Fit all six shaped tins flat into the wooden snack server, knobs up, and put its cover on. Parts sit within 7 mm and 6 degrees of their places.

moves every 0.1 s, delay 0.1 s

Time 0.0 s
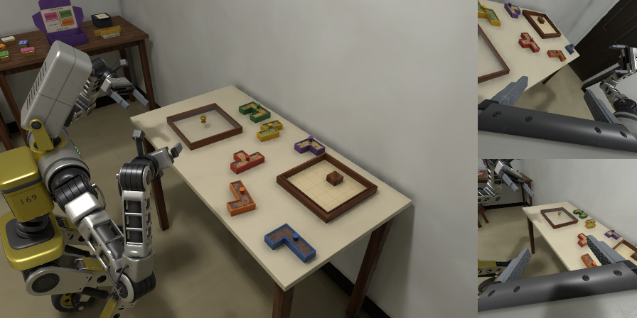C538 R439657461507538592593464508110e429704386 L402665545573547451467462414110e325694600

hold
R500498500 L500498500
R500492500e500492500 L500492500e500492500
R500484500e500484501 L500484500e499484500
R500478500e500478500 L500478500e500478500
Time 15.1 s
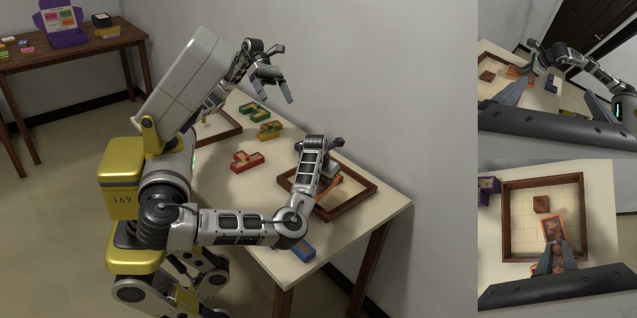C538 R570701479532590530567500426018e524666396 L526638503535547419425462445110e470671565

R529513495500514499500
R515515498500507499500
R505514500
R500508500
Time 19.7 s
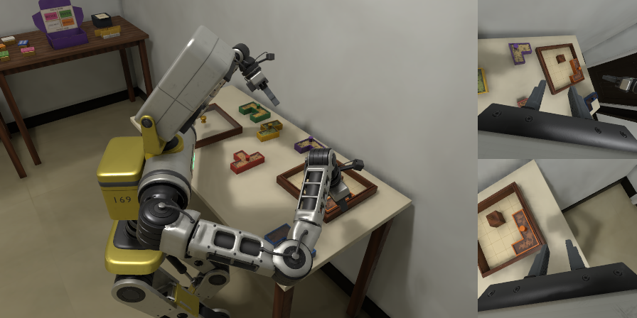C538 R571694442541590516534501406033e523666372 L530662541562574474505463407044e453678566

R485502448499509502500 L500524538506475510500e486491504
R485502449500509502500 L500525538506476510500e488491504
R485502449500510501500 L500525537505476510500
R486501449499510501500 L499526536505476510500
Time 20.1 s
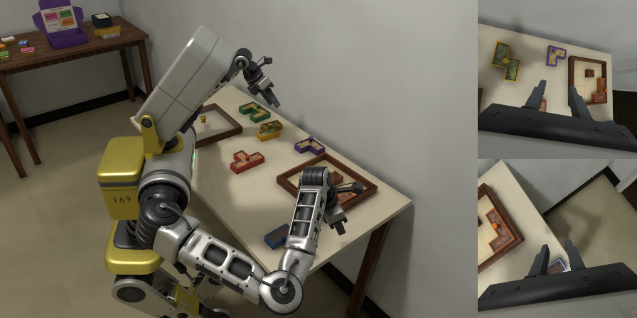C538 R564694419541590510520501402033e516667353 L530673558555584501543473414044e447676567

R486501449499509501500 L498526536506476509500
R486501449500509501500 L498527535506475509500
R485501449500510501500 L498527533505475510500
R485500449499510501500 L497529531505477510500
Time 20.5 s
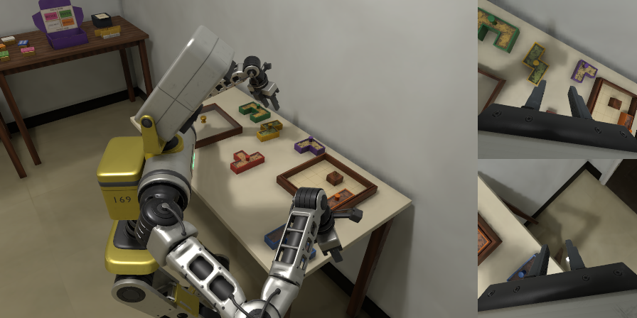C538 R558694397542591504506501400033e504667337 L529684574537589525575488435044e446671569

R486500449499509501500 L497531530504480508500
R486500450500509501500 L498533528503485505500
R487500454500508500500 L500533522502492503500
R488500459499507500500 L500532515
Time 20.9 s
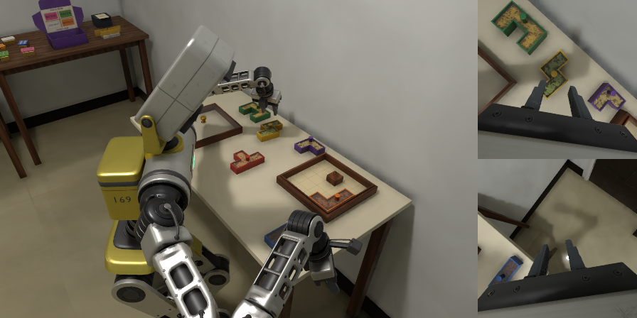C538 R552694375541591497492501400033e488663323 L528698586519591537590499456044e447664571

R491500469499506501500 L501525508
R494500480500504501500 L500518503
R497501490500502500500 L500509501
L500503500
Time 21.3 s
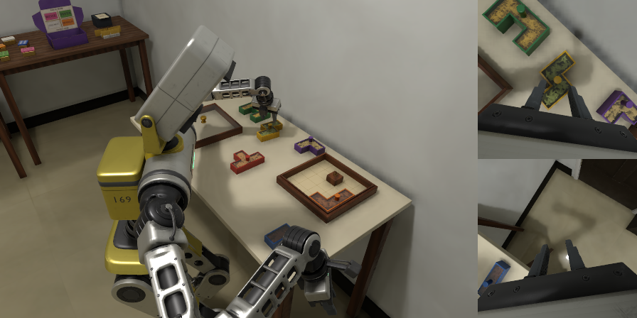C538 R549694363540591494484500401033e477659317 L528708590518591538590500457044e447667570

hold
hold
L502509503
L504518507
L505520508
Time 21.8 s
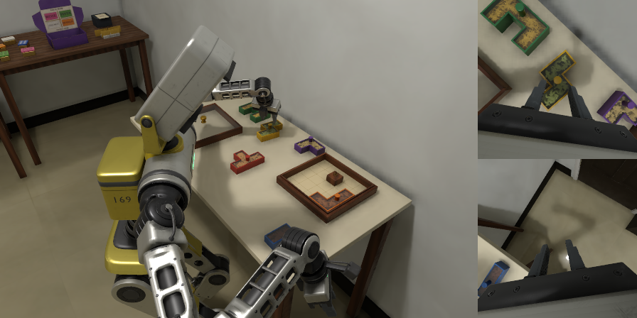C538 R548694363541591494484500401033e476659317 L528710590518591538590500457044e447668570

L504518507
L503514506
L502510504
L501506502
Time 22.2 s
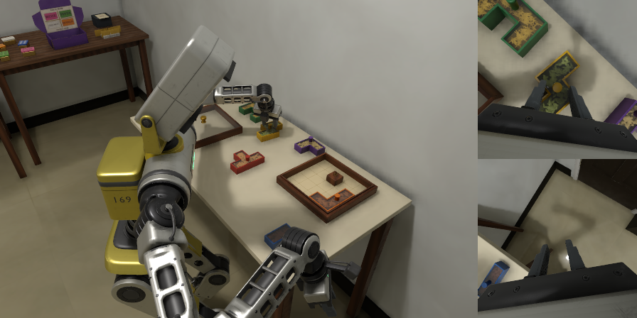C538 R548694363541591494484500401033e476659317 L530718593518591538590500457044e448670569

hold
hold
L500499500500500499460
L500499500500500499460
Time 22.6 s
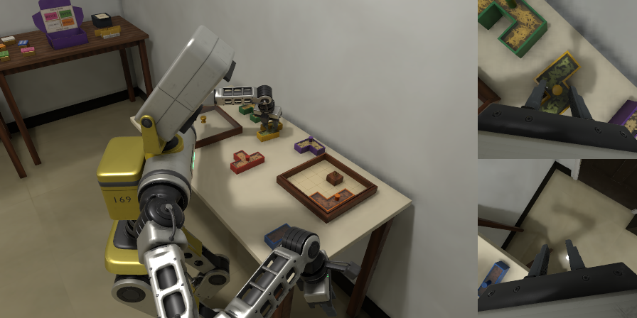C538 R548694363541591494484500401033e476659317 L530719594518591538590500457044e448671569

L500500500500500500464
hold
hold
hold
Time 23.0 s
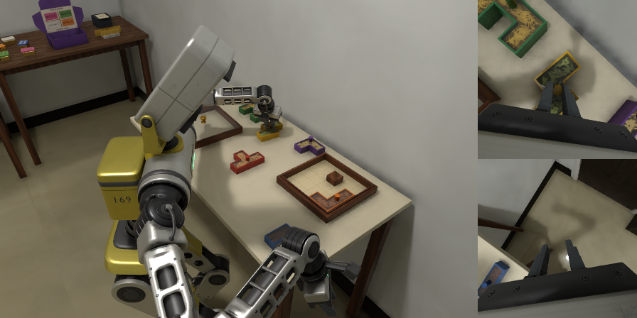C538 R548694363541591494484500401033e476659317 L530719594518591538590500457018e448671569

L500488500
L501475498500501500500
L504463488500505500500
L508460477500509500500
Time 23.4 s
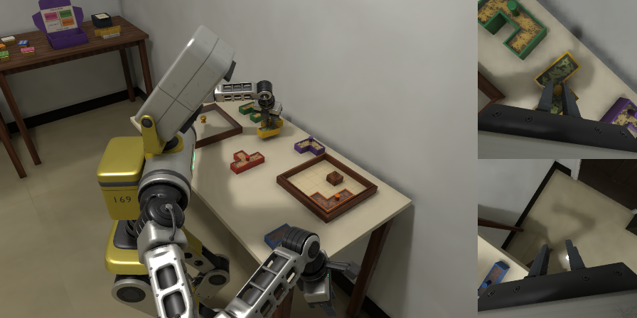C538 R548694363541591494484500401033e476659317 L531712593519591537590500456018e448668570

L512468466500514500500
L514481458500517500500
L515491454500518500500
L515496453500519500500
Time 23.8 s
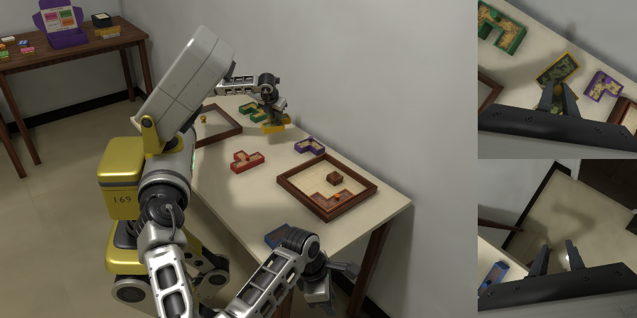C538 R548694363541591494484500401033e476659317 L536700577526591533578500437018e451663571

L515499453499519500500
L515500453499519500500
L515500453500519500500
L515500454500518499500
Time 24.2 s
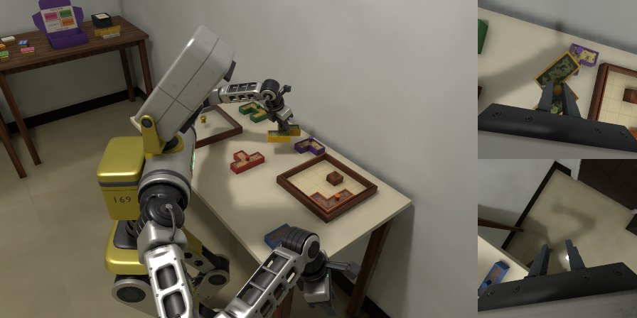C538 R548694363541591494484500401033e476659317 L542700557534591524557500418018e458670568

L515500454500518499500
L514500453500519500500
L514500453500519500500
L514500453499519500500
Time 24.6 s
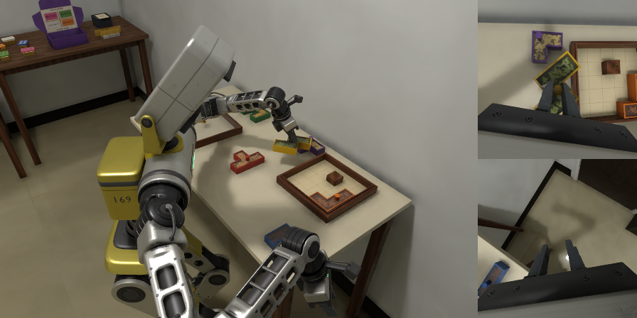C538 R549694363541591494484500401033e476659317 L549700536540591514532500405018e468677563

L514500453499518500500
L514500453500518500500
L514500453500519500500
L513501453500519500500
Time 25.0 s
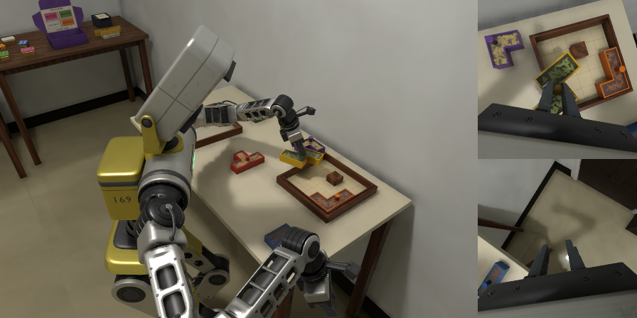C538 R549694363541591494484500401033e476659317 L555700516542591502505500400018e480682556

L513503455499518500500
L512505457499517500500
L510509464500514500500
L507513472500511499500
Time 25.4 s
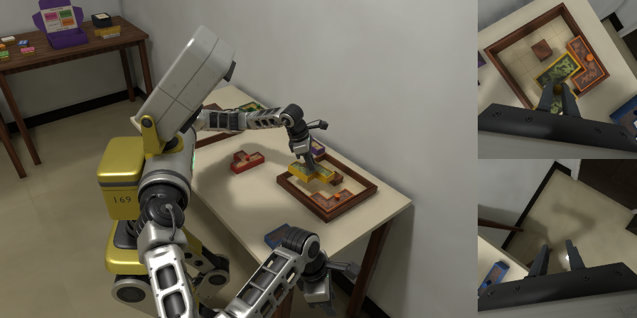C538 R549694363541591494484500401033e476659317 L561702497541591490478500402018e491685547

L504515485e501510491
L501514495500502500500
L500508500
hold
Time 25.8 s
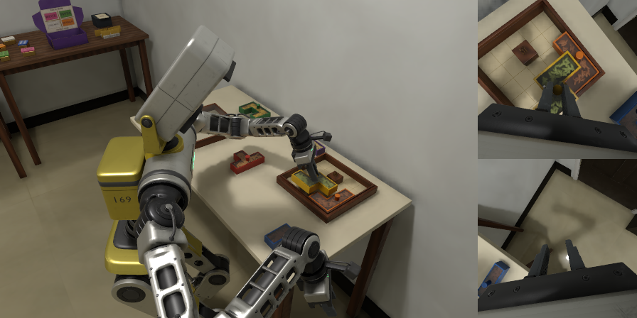C538 R549694363541591494484500401033e476659317 L562708491540591488470500404018e492688542

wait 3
L500500500
L499502500
L499504500
L500505500
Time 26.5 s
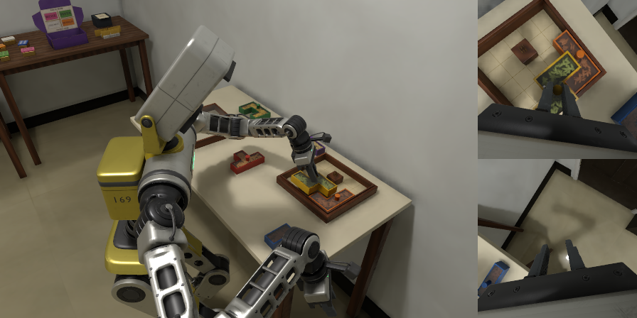C538 R548694363541591494484500401033e476659317 L562709491540591488471500404018e492689543

L500505500
L500506500
L500506500
L500505500
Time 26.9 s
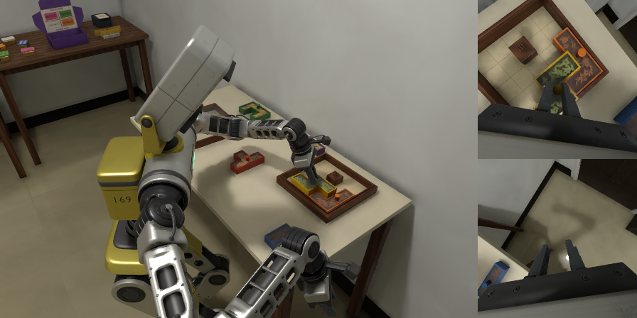C538 R548694363541591494484500401033e476659317 L562712491540591488471500404018e491689543

L500505500
L500505500
L500505500
L500505500
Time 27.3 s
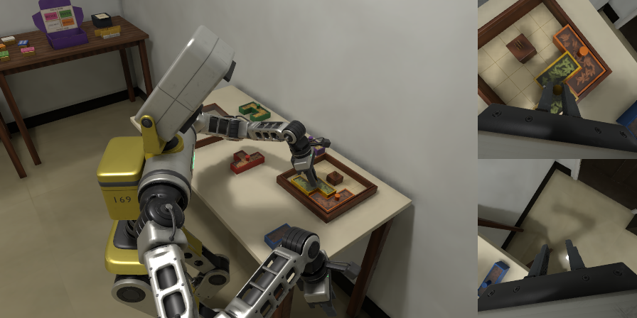C538 R549694363541591494484500401033e476659317 L562714491540591488471500404018e490690543

L500505500
L500505500
L500506500
hold
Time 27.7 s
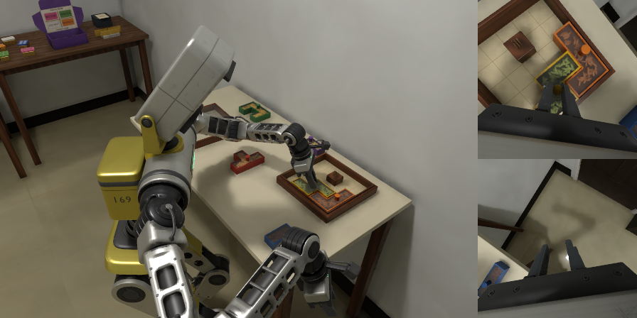C538 R548694363541591494484500401033e476659317 L562716491540591488471500404018e489691543

L499501500
hold
hold
L500500500500500500515
hold
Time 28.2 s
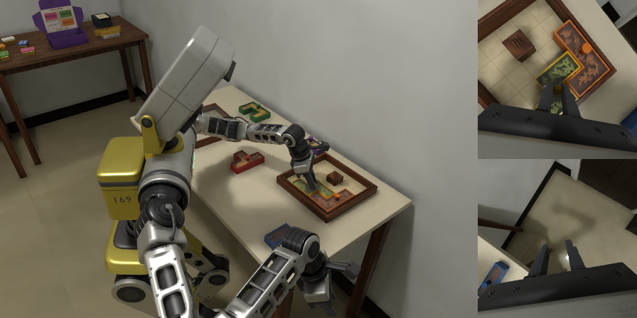C538 R548694363541591494484500401033e476659317 L562717491540591488471500404018e489691543

hold
hold
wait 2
L500488500
L499476502500499500500
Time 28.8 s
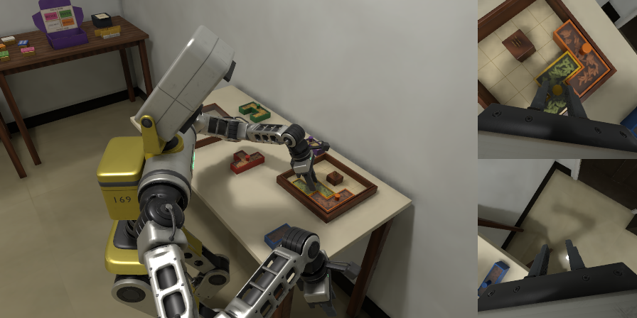C538 R548694363541591494484500401033e476659317 L562717491540591488471500404033e489691543

L496469515500494500500
L492469530500489500511
L489478541501485500500
L488488546501482500500
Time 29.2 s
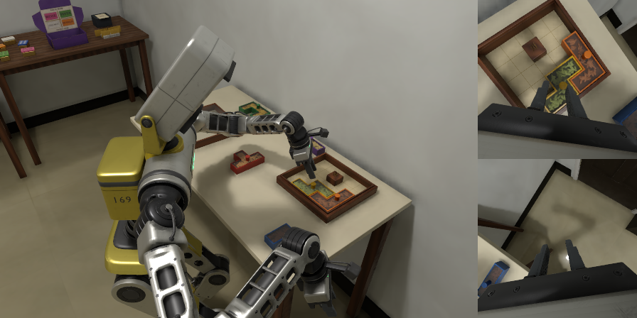C538 R549694363541591494484500401033e476659317 L560705498541591491479500402038e490687546

L487496548501481500500
L487499549501481500500
L487500549501482500500e474493519
L487500548501482500500
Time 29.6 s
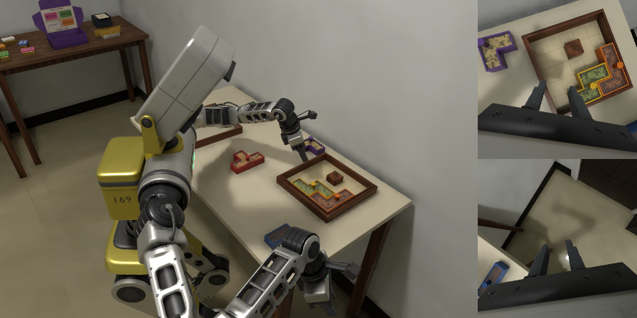C538 R548694363541591494484500401033e476659317 L555702518542591504506501400044e480683556

L486500548501481500500
L486500548501481500500
L486500548501481500500
L486500548501482499500
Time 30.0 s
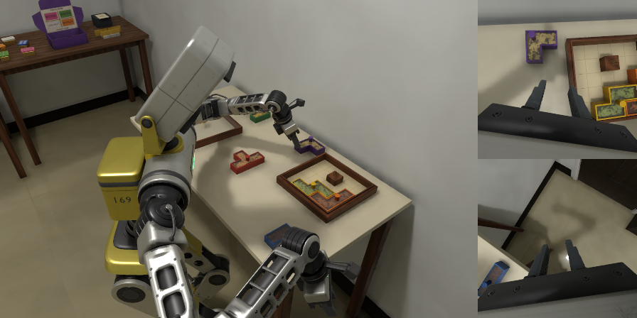C538 R548694363541591494484500401033e476659317 L548702539540590516534502406044e468678563

L486500548501482499500
L486500548501481500500
L486500548501481500500
L485500548501482499500e481479507
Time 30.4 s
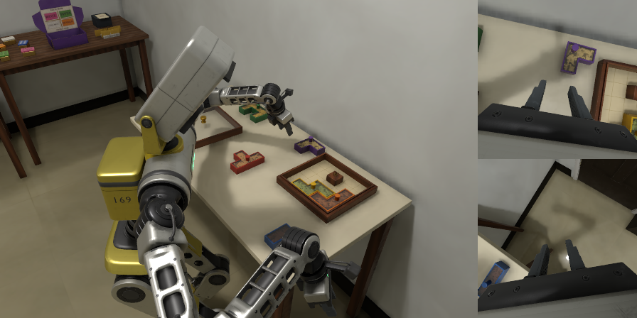C538 R548694363541591494484500401033e476659317 L542702560534590528559503419044e458669569

L485499548501482499500e483477506
L485500547501481499500
L486500547502481499500e490484503
L485500547502482499500e496501500
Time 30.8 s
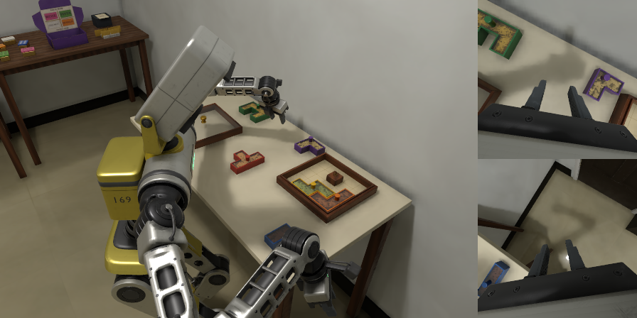C538 R548694363541591494484500401033e476659317 L536702581526589537579503439044e450659571

L484500547501482500500
L484500547501481499500
L485500547501481499500
L485500547501482499500
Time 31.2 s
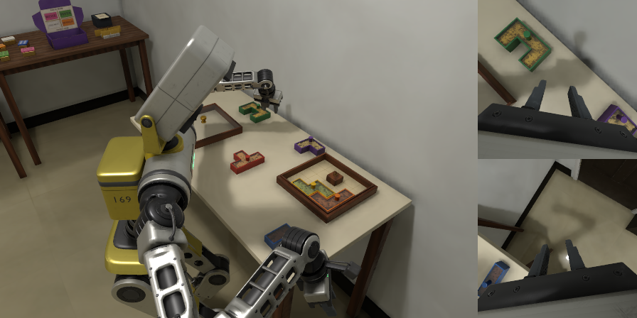C538 R548694363541591494484500401033e476659317 L529702601516588544593502463044e449659571

L485501547501482499500
L485504545501482499500
L487508540501483499500
L489511534502486499500
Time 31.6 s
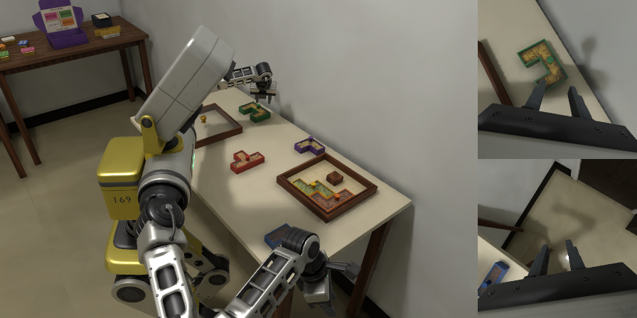C538 R548694363541591494484500401033e476659317 L522703622504588548599501490044e453662571

L493514523501491500500
L496513512501495500500
L499508504
L500503501
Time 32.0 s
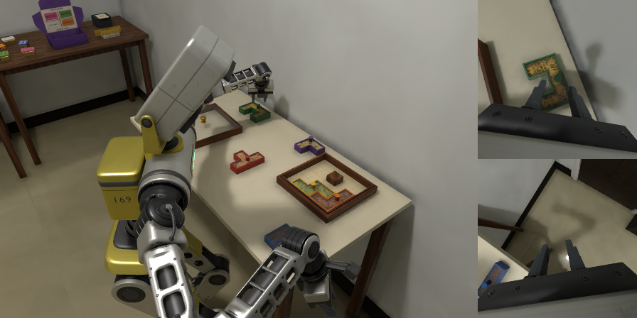C538 R549694363541591494484500401033e476659317 L519708633498587549600500505044e458667569

hold
hold
L500508504
L500517509
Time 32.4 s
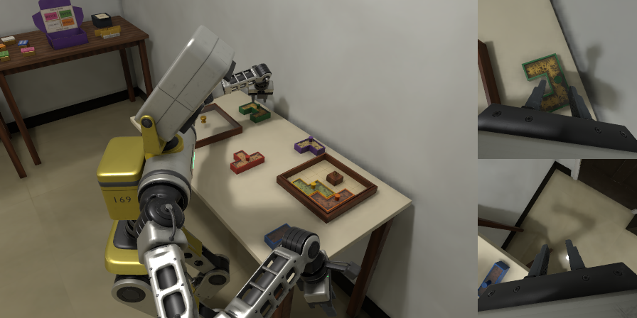C538 R548694363541591494484500401033e476659317 L519709633498587549600500505044e458667569

L501520511
L500518510
L500514508
L500510506
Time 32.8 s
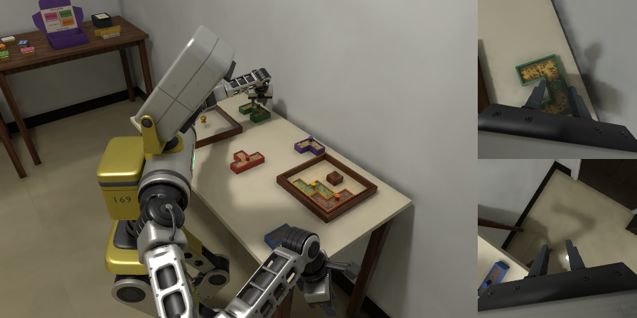C538 R549694363541591494484500401033e476659317 L519716637498587549600500505044e462670568

L500505503
hold
L500500500
L500500500500500500460
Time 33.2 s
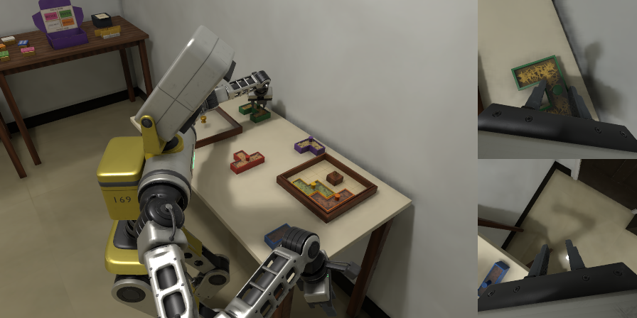C538 R548694363541591494484500401033e476659317 L519719639498587549600500505044e463671567

L500500500500500500460
L500500500500500500471
hold
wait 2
L500488500
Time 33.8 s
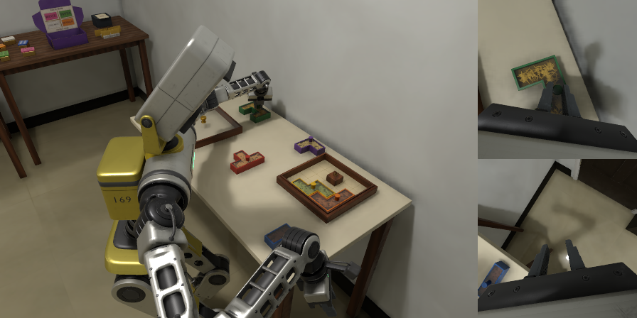C538 R548694363541591494484500401033e476659317 L519719639498587549600500505018e463671567

L501475498500501500500
L504462491500506500500
L509458481500513500500
L514467471500520500500
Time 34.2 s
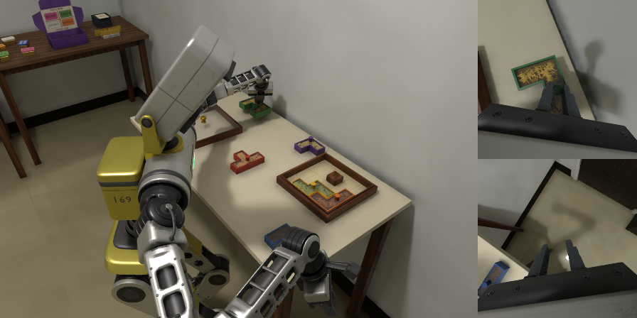C538 R549694363541591494484500401033e476659317 L520710637500587549600500501018e461668568

L518481464500525500500
L520491462500527500500
L521496461500527500500e483444503
L521499459499527500500e492445500
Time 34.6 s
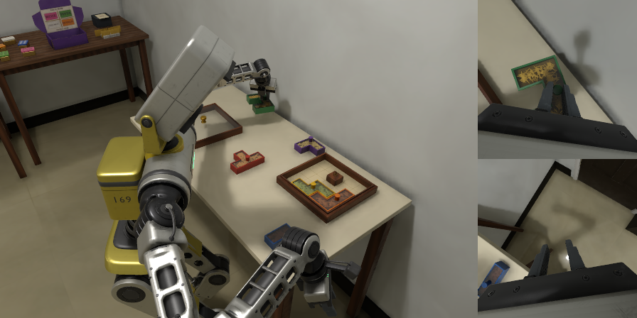C538 R548694363541591494484500401033e476659317 L527700623516587548595500468018e450656572

L519501457499527500500
L519501458499527500500
L519501458499527500500
L520499457499528500500
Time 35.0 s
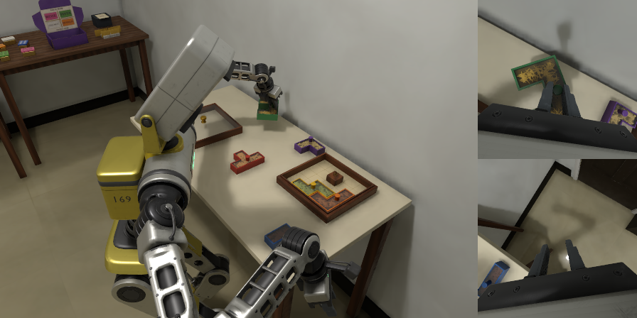C538 R548694363541591494484500401033e476658317 L535700605533587537574500433018e448639571

L519499457500528500500
L519500457500528499500
L519499457500528499500
L518499456499527500500
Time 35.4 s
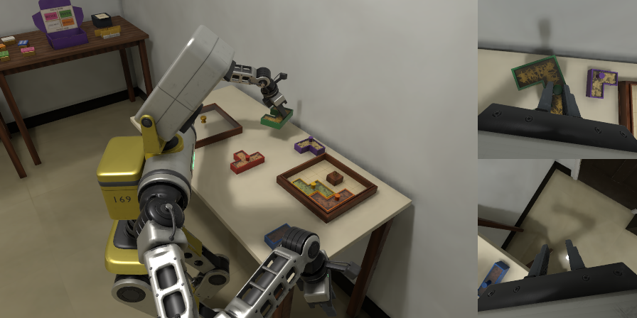C538 R548694363541591494484500401033e476658317 L544700586545587520540500409018e448641571

L517500457500527500500
L518501457500528500500
L518500456500528500500
L517499456500528500500
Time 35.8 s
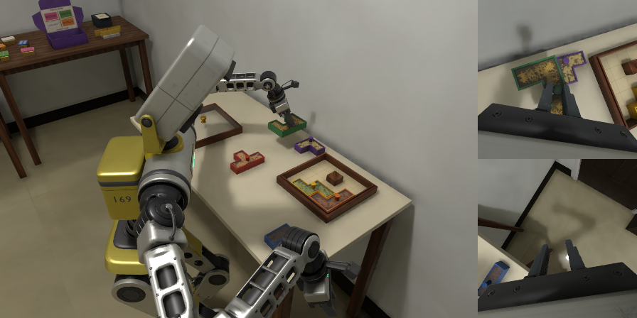C538 R548694363541591494484500401033e476658317 L551700567549587500500500400018e453661571

L516499457500528500500
L516500457500527500500
L516500457500527500500
L515500457500528500500
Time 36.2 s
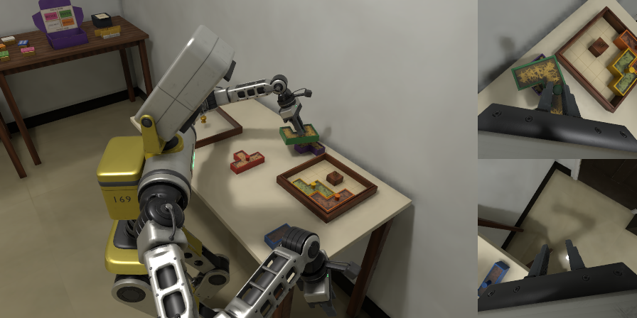C538 R548694363541591494484500401033e476658317 L559700549545587480459500409018e465673566

L514499457500528499500
L514499457500527499500
L514500458500527500500
L514500458500527500500
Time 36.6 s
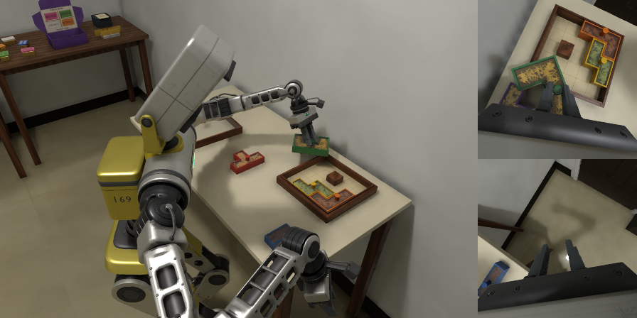C538 R548694363541591494484500401033e476658317 L565700530533587463426500433018e480677558

L514500459500527500500
L513501460500527500500
L512504462500526500500
L510509468500522499500
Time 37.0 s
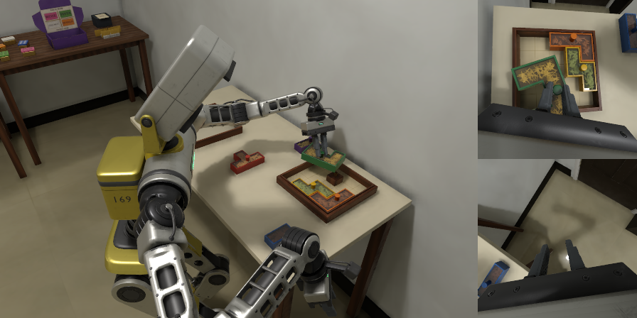C538 R548694363541591494484500401033e476658317 L572700512515587453405500469018e496677547

L508513475500517499500
L505515485500510500500
L502514494
L501509500
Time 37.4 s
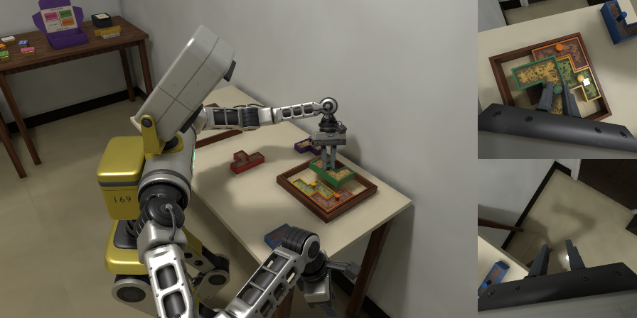C538 R549694363541591494484500401033e476658317 L575706501502587451400500495018e505675537

L500503501
L500500500
hold
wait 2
L500501500
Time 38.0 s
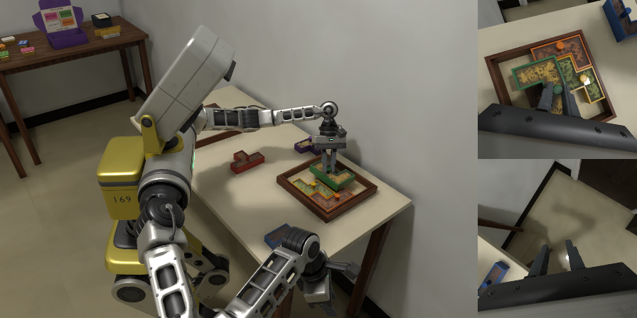C538 R549694363541591494484500401033e476658317 L575708500503587451400500494018e504676537

L500503500
L500504500
L500505500
L500506500
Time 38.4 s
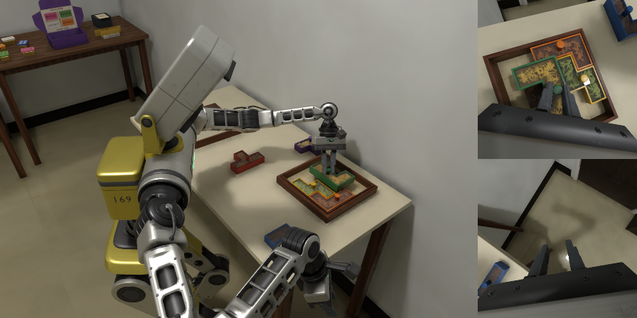C538 R549694363541591494484500401033e476658317 L575710500503587451400500494018e504677537

L500506500
L500505500
L500505500
L500505500
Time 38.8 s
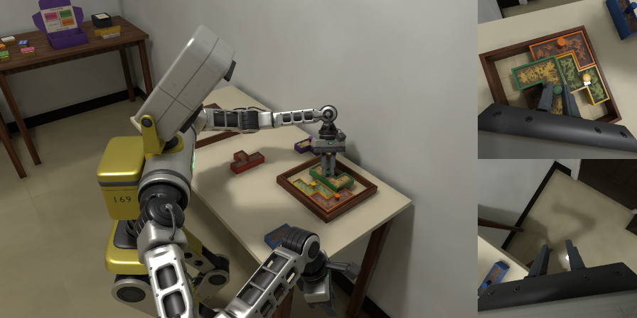C538 R549694363541591494484500401033e476658317 L575712500502587451400500494018e504678537

L500505500
L500505501
L500505501
L500505500e499505498
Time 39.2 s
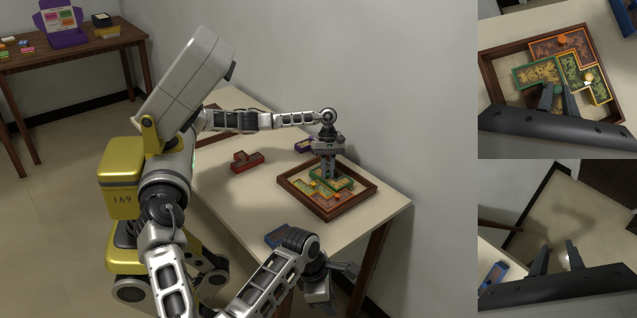C538 R549694363541591494484500401033e476658317 L575715501503587451400500495018e503679537

L500505500
L499505500
L500503500
hold
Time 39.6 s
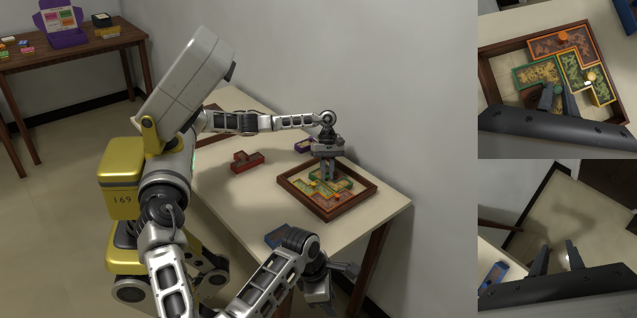C538 R548694363541591494484500401033e476659317 L575717500503587451400500494018e503680536

hold
L500501500500500500515
hold
hold
